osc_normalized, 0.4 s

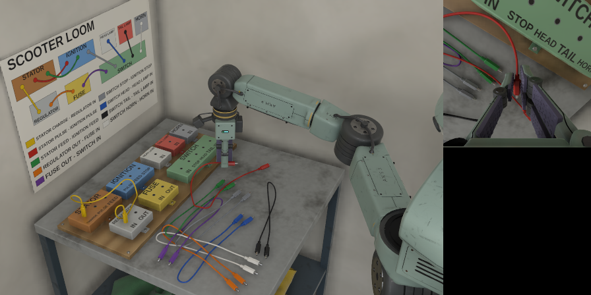R 826 -215 53, 2 0 -100, 65 -76 2, 10. Base. Camera 67 708 892, 53 -64 -56, -77 -64 -1

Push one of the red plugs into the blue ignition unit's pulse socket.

[0.230, 0.304, 0.465, 0.165, -0.341, -0.186, 1.00, 0.000, 0.000, 0.000]
